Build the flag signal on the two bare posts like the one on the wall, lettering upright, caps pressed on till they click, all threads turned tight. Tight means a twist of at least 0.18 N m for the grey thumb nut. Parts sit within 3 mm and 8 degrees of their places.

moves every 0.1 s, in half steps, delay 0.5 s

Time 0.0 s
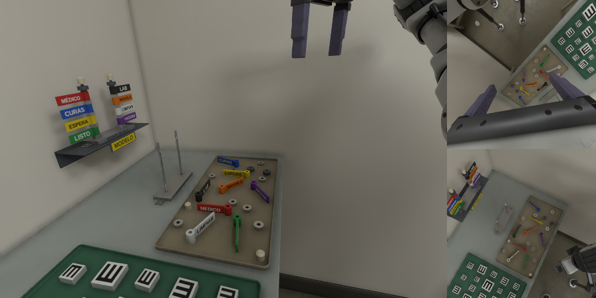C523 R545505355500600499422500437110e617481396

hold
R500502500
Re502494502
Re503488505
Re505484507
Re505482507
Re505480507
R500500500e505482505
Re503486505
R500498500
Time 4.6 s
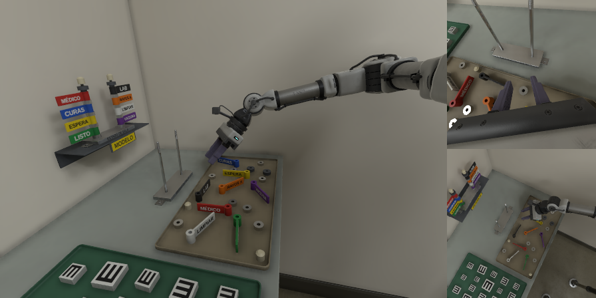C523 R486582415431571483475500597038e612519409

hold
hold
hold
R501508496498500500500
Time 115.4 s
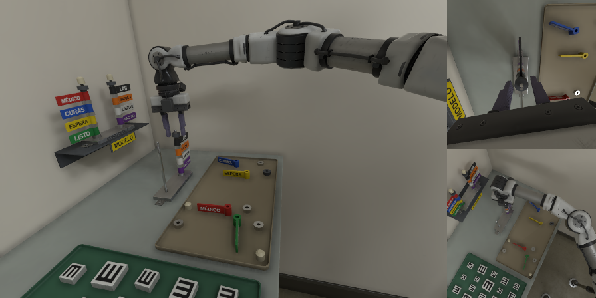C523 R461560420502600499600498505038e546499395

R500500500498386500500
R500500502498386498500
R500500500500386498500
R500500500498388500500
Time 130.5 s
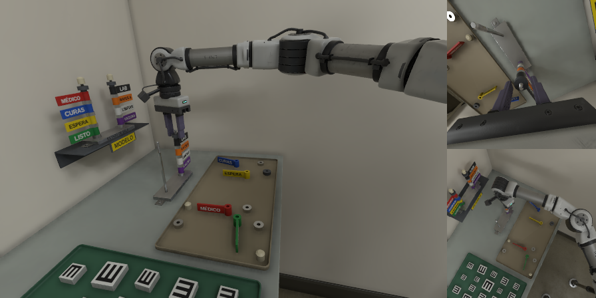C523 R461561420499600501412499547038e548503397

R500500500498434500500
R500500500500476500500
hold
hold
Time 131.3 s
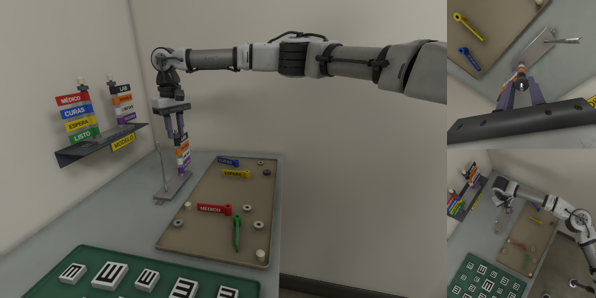C523 R460561420499600500428499431026e548505397

R500500502502610500500
R500500502502612500500
R500500502504612501500
R500500502504614501500
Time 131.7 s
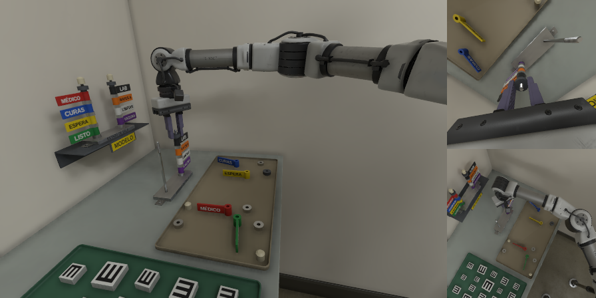C523 R460561420499600500423499436025e548505397

R500500502504614501500
R500500502504614503500
R500500502504614503500
R500498502504614501500
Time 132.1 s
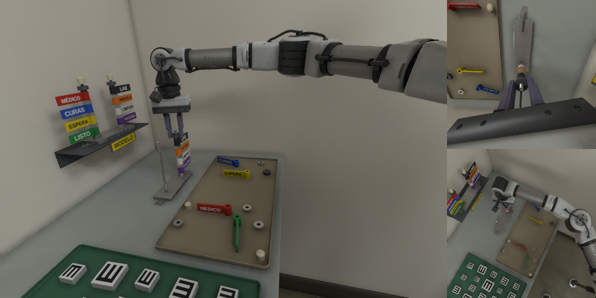C523 R461561420499600500401499510025e548504397

R500498502504612501500
R502498502506612501500
R502498502506614501500
R502498502504614501500
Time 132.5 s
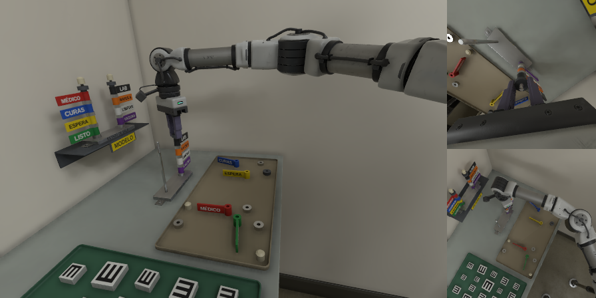C523 R461561420500600500442500582025e547503397

R500498502504614501500
R500498502504614501500
R500498502504612499500
R502498502504612499500
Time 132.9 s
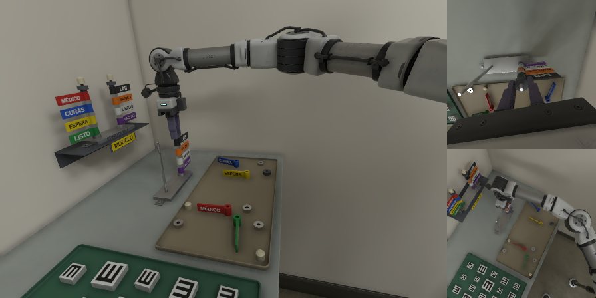C523 R461561420501600500522500597025e547502396

R502498502504614499500
R502498502504614499500
R500498502504614499500
R500498502504614499500
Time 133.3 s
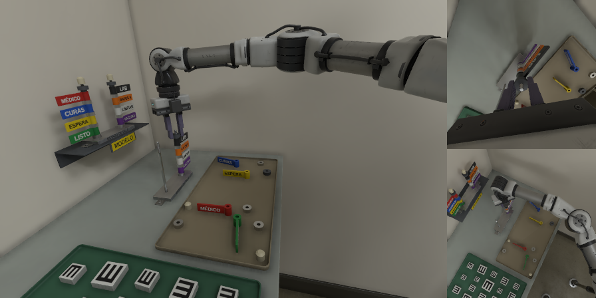C523 R461561420501600498588500548025e546501396

R500498502502612500500
R500498502502612500500
R500498502502614500500
R500498502504606501500
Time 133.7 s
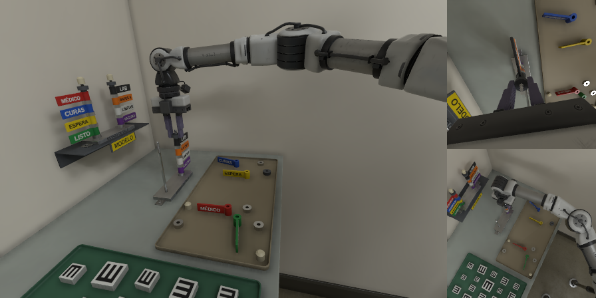C523 R461561419500600498594499466025e546500396

R500498502504566501500
R500498502502524500500
hold
hold
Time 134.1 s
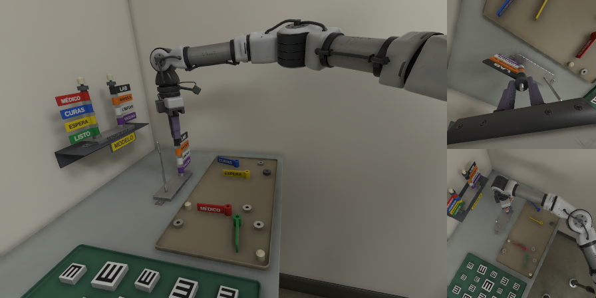C523 R461561420500600498537498407025e546498395

R500498502502500500513
hold
hold
hold
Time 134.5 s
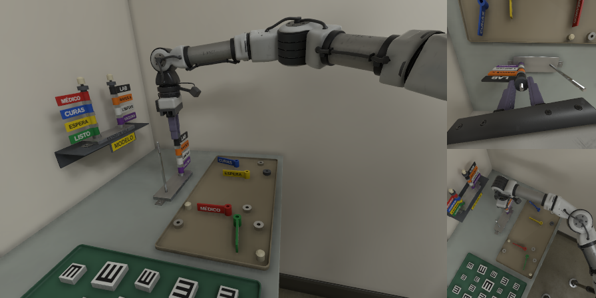C523 R461561420500600498498498400025e547497395

hold
hold
R500500500500474500500
R500500500500428500500
R500500500498394498500
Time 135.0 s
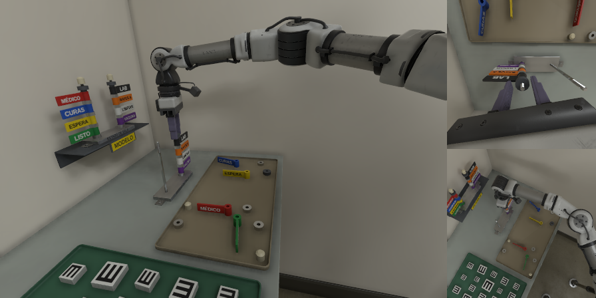C523 R461561420499600499497499400038e547497395

R502502498498384498500
R500502498498384498500
R500500500500384500500
R500500500500382500500
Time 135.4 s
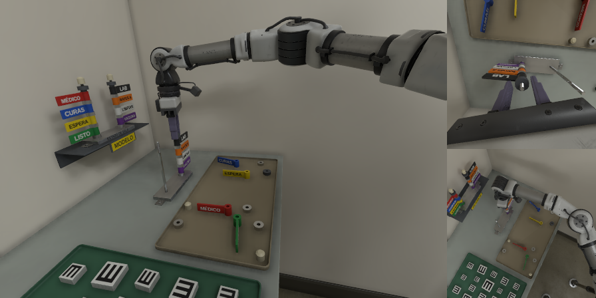C523 R461561420499600499512499401038e547497395

R502500500498382498500
R500500500498384498500
R500500500498384500500
R500500500500382500500
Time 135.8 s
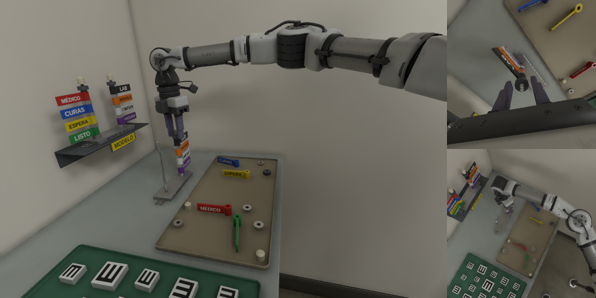C523 R461561420501600499583499444038e546499395

R500500502500382498500
R500500500498384498500
R500500500498384500500
R500500500498384500500
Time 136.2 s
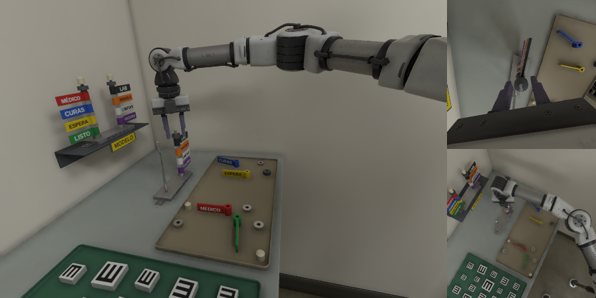C523 R461561420501600499596499527038e546500395

R500500502498384498500
R500502500500382498500
R500500500498382500500
R500500500498410500462
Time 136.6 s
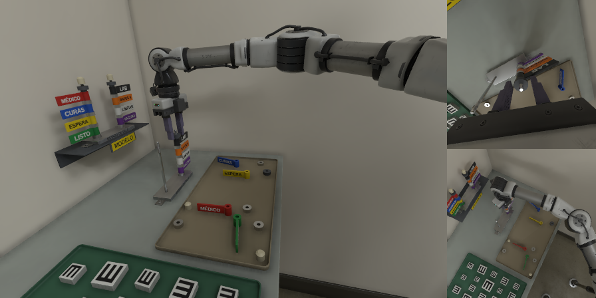C523 R461561420501600501541499591038e546501396

R500500500500456500500
hold
hold
hold
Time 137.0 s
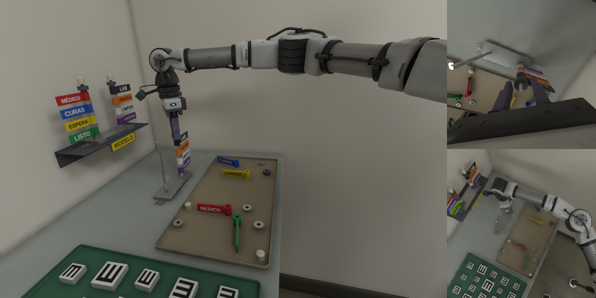C523 R461561420500600502456499590038e547502396

hold
R498500500500520500500
R498500500500554500500
R500500500502578500500
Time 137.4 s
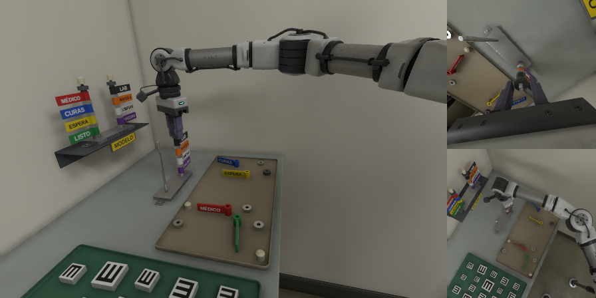C523 R461561420499600501431499572026e548503397

R500500502502586500500
R498500502502586500500
R498500502502586502500
R498500502504582503500
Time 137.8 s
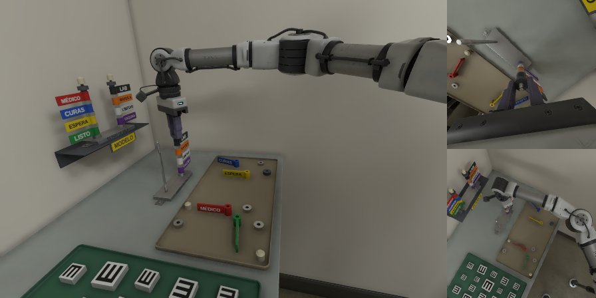C523 R461561420500600501439499579025e548503397

R500500502504574501500
R499500504504570501500
R499500504504568501500
R499500504504566501500
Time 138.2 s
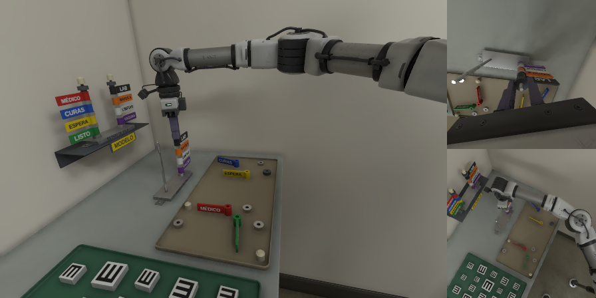C523 R461561420501600500497500600025e547502396

R499500504504566501500
R499498504504566501500
R499498504504566501500
R499498504504566501500
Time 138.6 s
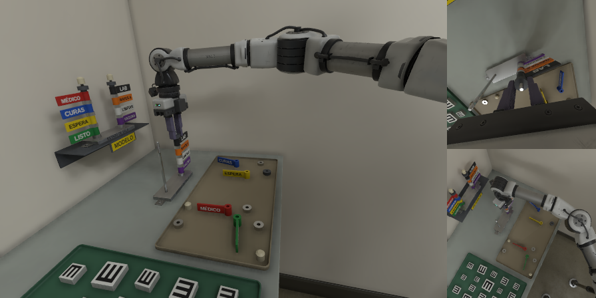C523 R461561419501600499550500586025e546502396

R499498504504568499500
R499498504504568499500
R501498504504566499500
R501498504504558499500
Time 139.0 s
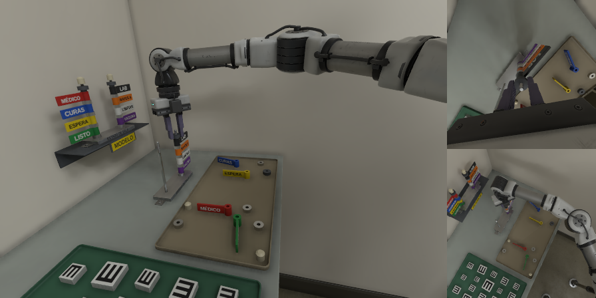C523 R461561419501600498585500553025e546501396

R500500500500500500500
hold
hold
hold
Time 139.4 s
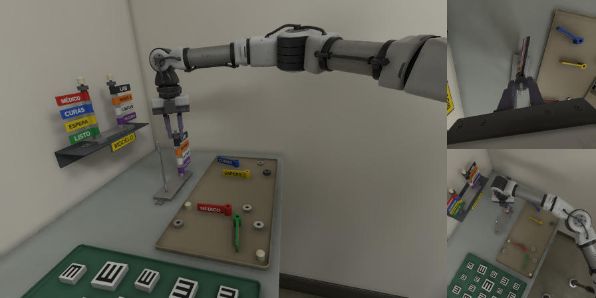C523 R461561419501600498600499507025e546501396

hold
R500500500500502500500
R500500500500522500500
R500500500500538500500
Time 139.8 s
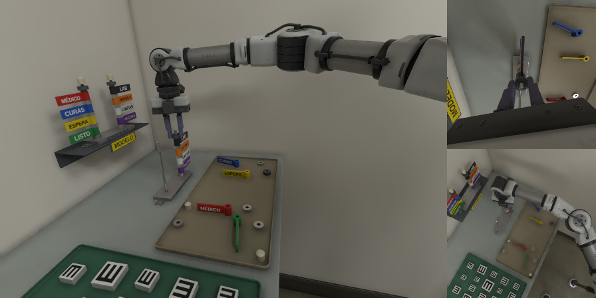C523 R461561419501600498600499500025e546500396

R500500500500530500500
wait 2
R500500500500536500500
R500500500500564502500
R500500500502548502500
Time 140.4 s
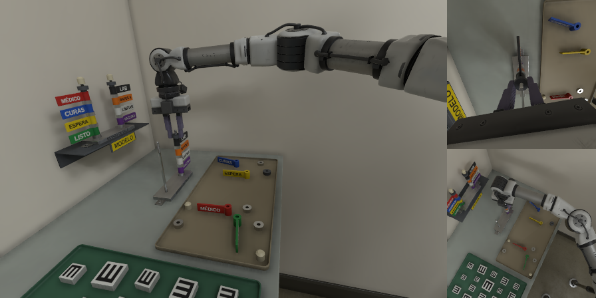C523 R461561419501600498599499487025e546500396

R500500500502520500500
R500500500500506500500
hold
hold
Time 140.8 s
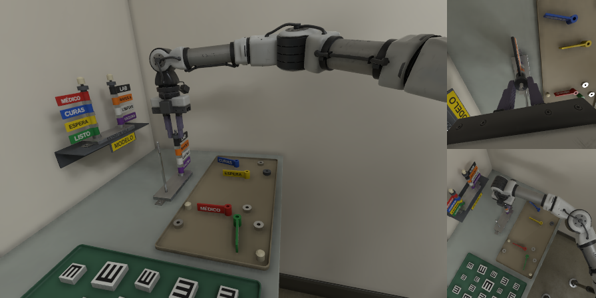C523 R460561419501600498596499472025e546500395

R500500500500538500500
R500500500500568500500
R500500500500552500500
hold
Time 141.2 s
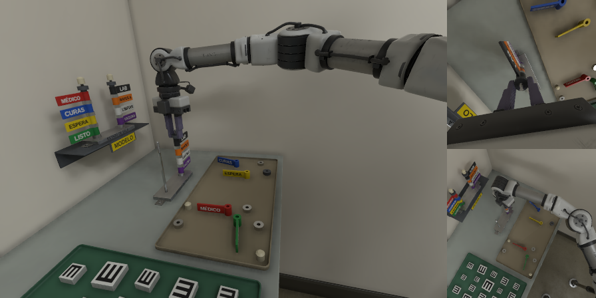C523 R460561419500600498588499453025e547500396

hold
hold
R502500500500504500513
hold
